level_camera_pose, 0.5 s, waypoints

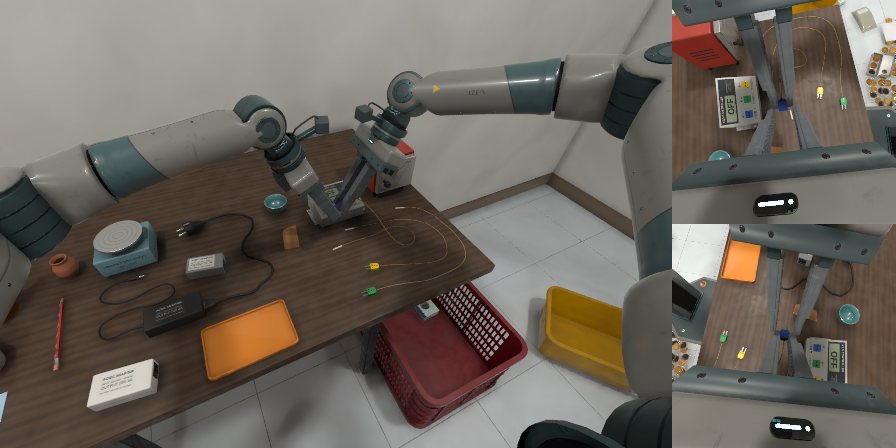R 15 453 528, -48 85 -21, -40 0 92, 15. L -12 460 516, 43 88 18, 39 0 -92, 34. Camera 585, 0 70 71, 100 0 0
R504613382452585479460500592015 L497615379543588518539500408034

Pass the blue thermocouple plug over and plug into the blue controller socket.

R503613383455587479466505594000 L491608377543588519539500408046
